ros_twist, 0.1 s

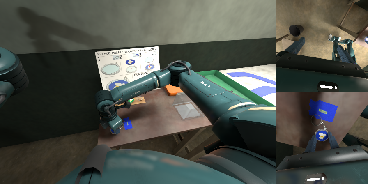R 351 8 17, 0 0 -100, -91 -42 0, 39. L 353 456 301, 0 0 -100, 0 -100 0, 110. Base. Head -20 43. Camera 107 -28 469, 69 -25 -68, -34 -94 0

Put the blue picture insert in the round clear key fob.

right_twist: {linear: {x: -0.002, y: 0.005, z: 0.013}, angular: {x: 0.00, y: 0.00, z: 0.00}}
right_gripper: {position: 0.037}
left_twist: {linear: {x: 0.000, y: 0.000, z: 0.000}, angular: {x: 0.00, y: 0.00, z: 0.00}}
left_gripper: {position: 0.110}
cmd_vel: {linear: {x: 0.000, y: 0.000}, angular: {z: 0.00}}
head: {pan: 0.00, tilt: 0.00}
